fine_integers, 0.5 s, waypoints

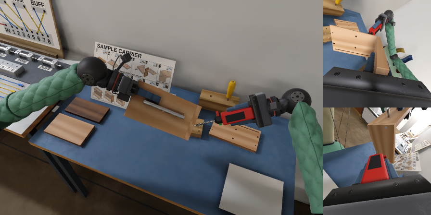R 749 -258 279, -36 86 -38, 49 51 70, 42. L 637 -13 387, 19 -90 -40, -57 -43 70, 16. Base. Camera 181 -216 931, 60 24 -76, 37 -93 0
74872,-25783,27857,-3499,-21805,-12660,4184,63677,-1295,38668,19696,-5001,5867,1592,0,0,0

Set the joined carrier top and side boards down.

79422,-22180,27599,3887,-25918,-11641,3178,62284,-2445,40542,20054,-11899,7776,0,3,-1,-1
